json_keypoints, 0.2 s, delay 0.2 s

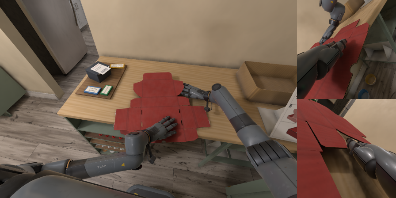R 709 -125 763, 22 31 -92, 54 75 38, 28, tips 58 103 74, 33 142 98, 6 153 102, -22 144 98. L 413 4 768, 23 -15 -96, -77 57 -28, 29, tips 58 -103 74, 33 -142 97, 6 -154 100, -22 -144 97. Base. Head 12 50. Camera 126 16 1408, 63 13 -77, 21 -98 0
{"right": {"points": [683.4, -162.6, 874.0, 696.4, -143.1, 753.9, 722.3, -107.0, 772.2], "thumb": [58.0, 103.1, 73.8], "index": [33.2, 142.3, 97.5], "middle": [5.6, 152.9, 101.9], "ring": [-21.9, 144.2, 97.5]}, "left": {"points": [385.1, 22.7, 883.5, 394.4, 18.1, 761.5, 432.0, -9.4, 775.1], "thumb": [58.4, -103.0, 73.9], "index": [33.3, -142.4, 96.8], "middle": [5.6, -153.9, 100.1], "ring": [-21.9, -144.5, 96.9]}, "base": [0.0, 0.0, 0.000], "head": [0.207, 0.873]}

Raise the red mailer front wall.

{"right": {"points": [681.0, -166.7, 901.7, 695.5, -136.1, 784.2, 714.3, -98.9, 805.6], "thumb": [56.6, 103.7, 73.9], "index": [33.0, 142.6, 96.2], "middle": [5.6, 152.5, 102.2], "ring": [-22.1, 144.3, 97.4]}, "left": {"points": [387.6, 23.7, 861.9, 396.7, 18.6, 740.0, 434.2, -8.8, 753.5], "thumb": [58.9, -102.7, 74.4], "index": [33.3, -142.4, 96.3], "middle": [5.6, -152.5, 101.8], "ring": [-21.9, -144.2, 96.3]}, "base": [0.0, 0.0, 0.001]}
